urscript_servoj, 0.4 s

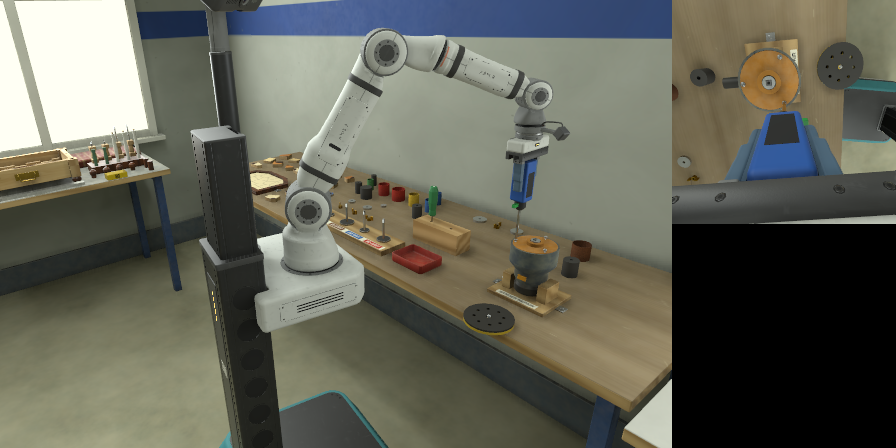R joints 25 23 90 -1 67 56, 556 -229 1077, 0 -1 -100, -99 -17 0, 42. Torso joints 485. Base. Camera -399 -1061 1484, 41 82 -39, 89 -46 -4
servoj([0.4290, 0.3966, 1.5729, -0.0108, 1.1637, 0.9743])
rq_move(158)
set_torso([0.485])
set_base([0.000, 0.000, 0.0000])

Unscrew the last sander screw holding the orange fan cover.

servoj([0.3393, 0.3363, 1.5385, -0.0149, 1.2582, 1.0636])
rq_move(181)
